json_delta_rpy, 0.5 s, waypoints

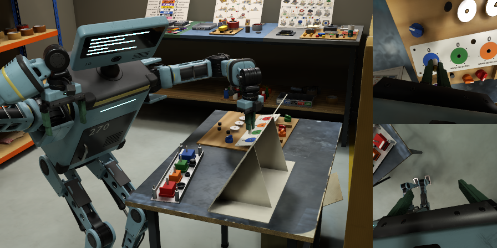R 342 -323 278, 0 0 -100, 0 -100 0, 110. L 507 404 76, 0 1 -100, 10 99 1, 11. Base. Camera 1480 -999 776, -64 67 -37, 74 67 -4

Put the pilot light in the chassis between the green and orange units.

{"right": {"position": {"x": -0.1, "y": 0.2, "z": 0.2}, "rotation": {"roll": 0.0, "pitch": -0.1, "yaw": 0.0}}, "left": {"position": {"x": -5.7, "y": -192.6, "z": -4.6}, "rotation": {"roll": -0.5, "pitch": 0.5, "yaw": -3.1}, "grip": 0.00}, "base": {"forward": -0.1, "left": -0.1, "turn_left": 0.0}}
